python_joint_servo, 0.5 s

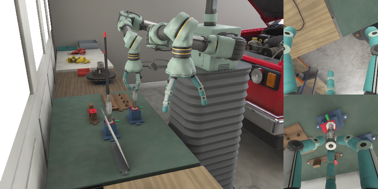R joints 108 20 -111 112 -103 84 -154, 430 -55 189, 0 0 -100, 81 59 0, 30, tips 0 -23 146, 20 12 147, -19 12 147. L joints 99 -11 79 97 -56 -127 47, 444 443 303, 0 0 -100, 0 -100 0, 142, tips 0 82 147, 71 -41 147, -71 -41 147. Torso joints 450. Base. Camera 840 1120 617, -34 -87 -35, -93 36 0
right.servo_j([1.888, 0.354, -1.939, 1.951, -1.802, 1.463, -2.684])
right.gripper.move(0.030)
right.move_thumb(0.000, -0.023, 0.146)
right.move_index(0.020, 0.012, 0.147)
right.move_middle(-0.019, 0.012, 0.147)
left.servo_j([1.734, -0.199, 1.373, 1.695, -0.970, -2.220, 0.827])
left.gripper.move(0.142)
left.move_thumb(0.000, 0.082, 0.147)
left.move_index(0.071, -0.041, 0.147)
left.move_middle(-0.071, -0.041, 0.147)
torso.move(0.450)
base.move(0.000, 0.000, 0.000)

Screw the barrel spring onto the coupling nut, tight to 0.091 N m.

right.servo_j([1.888, 0.354, -1.939, 1.952, -1.800, 1.463, -2.704])
right.gripper.move(0.022)
right.move_thumb(0.000, -0.019, 0.146)
right.move_index(0.016, 0.009, 0.147)
right.move_middle(-0.015, 0.009, 0.147)
